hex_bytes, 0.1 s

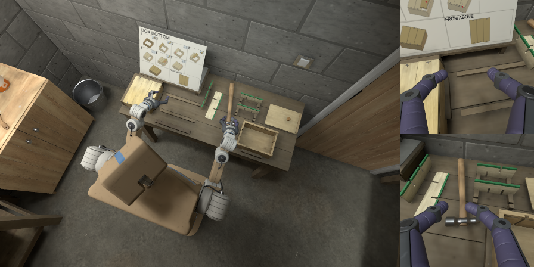R 170 1229 496, 17 57 80, 98 0 -21, 25, tips 0 -37 146, 0 4 147. L -242 1219 647, 39 57 72, 88 0 -47, 59, tips 0 38 146, 0 -38 146. Base. Camera 1385, -1 95 31, 100 1 0

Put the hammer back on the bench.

800800800800800800D6E80081580080080080080080080080080080086A800800800800800800800800800
